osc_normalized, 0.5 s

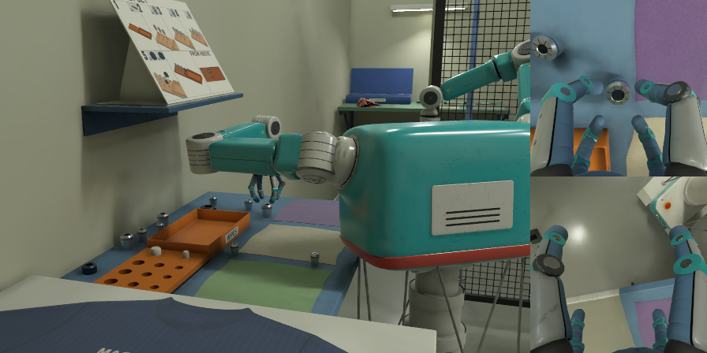R 435 -213 141, 0 0 -100, 0 100 0, 126, tips 0 -73 123, 72 0 123, 0 72 123, -72 0 123. L 487 290 63, 0 -1 -100, 23 -97 1, 50, tips 0 32 123, 31 0 123, 0 -31 123, -31 0 123. Base. Camera -1079 674 488, 95 -23 -22, -24 -97 -1

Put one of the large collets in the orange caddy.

[0.000, 0.000, 0.000, 0.000, 0.000, 0.000, -1.00, 0.000, 0.000, 0.000, 0.000, 0.000, 0.000, 0.000, 0.000, 0.000, 0.000, 0.000, 0.000, 0.001, 0.002, -0.044, 0.000, 0.000, 0.000, 0.21, 0.000, 0.000, 0.000, 0.000, 0.000, 0.000, 0.000, 0.000, 0.000, 0.000, 0.000, 0.000, 0.000, 0.000, 0.000]
